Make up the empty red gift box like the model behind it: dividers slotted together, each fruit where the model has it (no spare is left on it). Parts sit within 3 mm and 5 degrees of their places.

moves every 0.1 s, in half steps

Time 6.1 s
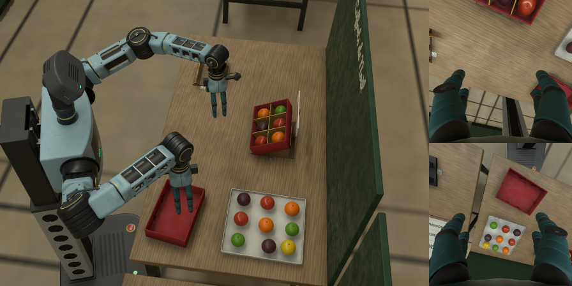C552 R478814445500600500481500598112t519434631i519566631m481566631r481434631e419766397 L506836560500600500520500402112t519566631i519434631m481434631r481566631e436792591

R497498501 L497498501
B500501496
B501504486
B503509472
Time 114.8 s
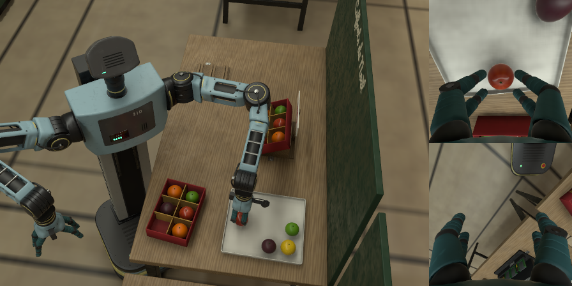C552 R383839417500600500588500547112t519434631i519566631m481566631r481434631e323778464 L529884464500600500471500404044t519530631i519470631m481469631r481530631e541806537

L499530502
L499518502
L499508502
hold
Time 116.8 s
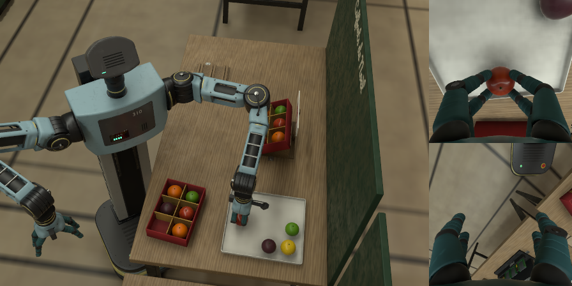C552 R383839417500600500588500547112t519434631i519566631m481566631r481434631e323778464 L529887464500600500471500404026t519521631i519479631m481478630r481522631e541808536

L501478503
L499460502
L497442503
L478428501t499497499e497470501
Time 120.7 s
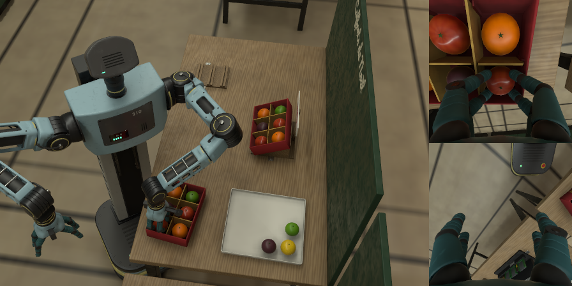C552 R382839417500600500588500547112t519434631i519566631m481566631r481434631e323778464 L455886456500600500471500404027t519521631i519478631m481478631r481522631e513805499

Lt500502500
Lt500502500m500499500
Lt500502500i500499500m500499500r500501500
Li500499500r500501500
hold
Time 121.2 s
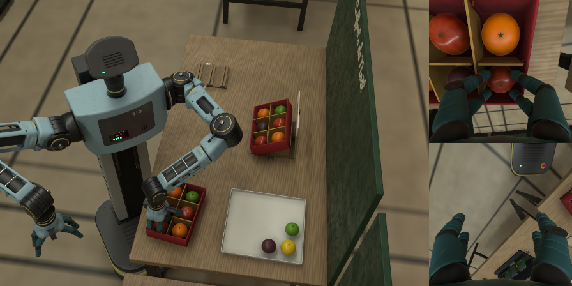C552 R382839417500600500588500547112t519434631i519566631m481566631r481434631e323778464 L455886456500600500471500404031t519523631i519476631m481476631r481523631e513805499

Lt499501500r500501500
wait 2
L501490503t500501501
L501480504i500501500r500499500
L504464514t500497500i500506499m500505499r500494499
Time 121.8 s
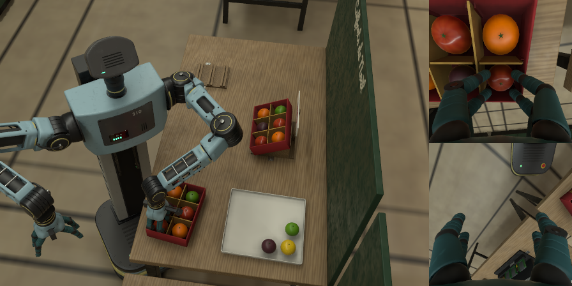C552 R382839416500600500588500547112t519434631i519566631m481566631r481434631e323778464 L455884457500600500471500404032t519524631i519476631m481476631r481523631e514804499

L511454529t500492498i500511497m500511498r500488497
L522460565t500499499i500500501m500500501r500501500
L534476598t500502500i500496501m500497501r500504501
L540492624
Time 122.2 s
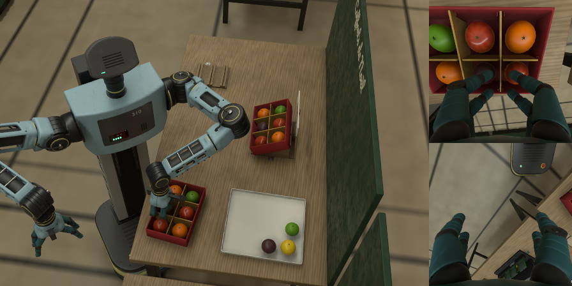C552 R382839416500600500588500547112t519434631i519566631m481566631r481434631e323778464 L459878468500600499471499404027t519522630i519479631m481479631r481521631e520800505

L544498630502500501500
L541506626e558488571
L537512612
L525524581
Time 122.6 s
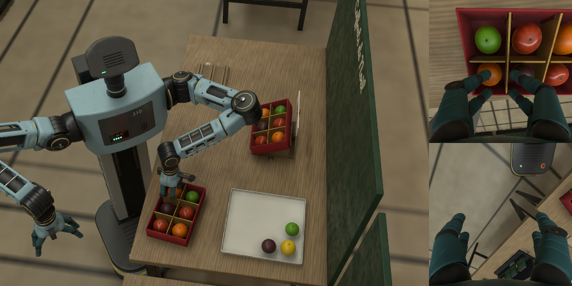C552 R383839417500600500588500547112t519434631i519566631m481566631r481434631e323778464 L465879486500600499471499404030t519523631i519477631m481478631r481523631e530798517

L513530547
L505526521
L501516509i500501500m500501500r500499500
L501510504t500497500i500506499m500506499r500494499
